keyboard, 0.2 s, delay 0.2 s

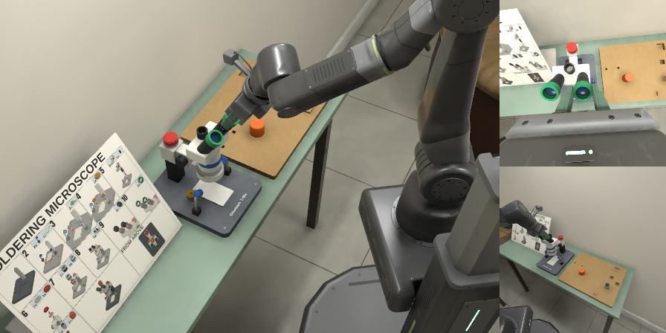R -46 963 943, -44 87 25, 49 0 87, 35. Base. Camera 1236, -1 77 64, 100 1 0

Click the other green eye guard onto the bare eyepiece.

> a2 f3 x10
